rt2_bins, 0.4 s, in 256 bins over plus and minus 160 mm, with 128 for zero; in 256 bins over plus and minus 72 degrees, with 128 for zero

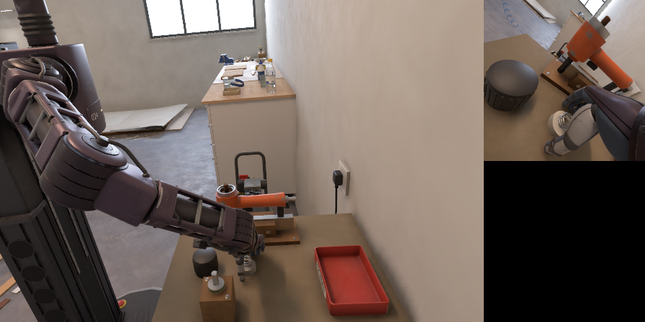R 445 -280 17, 0 0 -100, 34 94 0, 66, tips 13 0 105, 18 78 105, 3 79 105, -11 79 102, -23 80 90. Base. Camera 398 -809 524, 11 90 -41, 98 -15 -9

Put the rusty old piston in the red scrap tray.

0 127 128 163 128 128 128 46 128 128 128 128 128 128 128 128 128 128 128 128 128 128 128 128 128 128
